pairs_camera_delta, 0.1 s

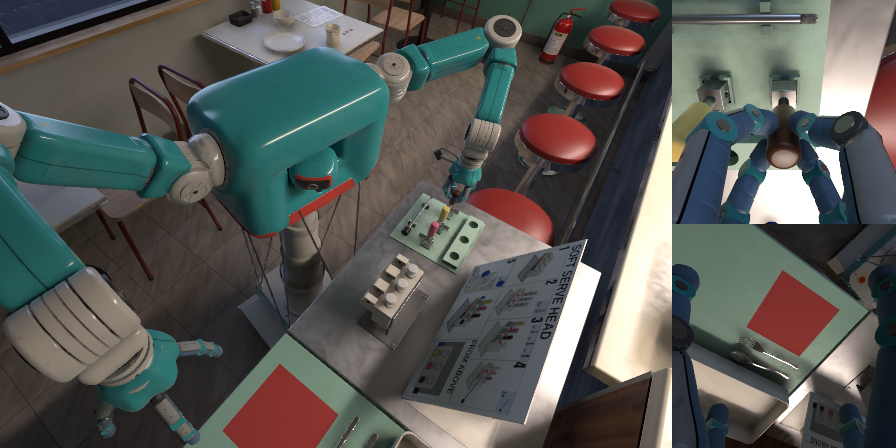R -221 212 458, -5 62 79, 75 -50 43, 126, tips 0 -73 123, 72 0 123, 0 72 123, -72 0 123. L 347 -85 1031, -5 62 79, -15 -78 61, 15, tips 0 13 123, 14 0 123, 0 -15 123, -15 0 122. Base. Camera 1699, 4 -62 -79

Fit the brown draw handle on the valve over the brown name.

R: position x=+0 y=+0 z=+0 | L: position x=-10 y=-25 z=-30 rotation rx=+0.0 ry=-0.3 rz=-0.4 grip=-15 thumb thumb_x=+0 thumb_y=-11 thumb_z=-6 index index_x=-14 index_y=+0 index_z=-7 middle middle_x=+0 middle_y=+17 middle_z=-9 ring ring_x=+13 ring_y=+0 ring_z=-7 | base forward=+0 left=+0 turn_left=+0.0
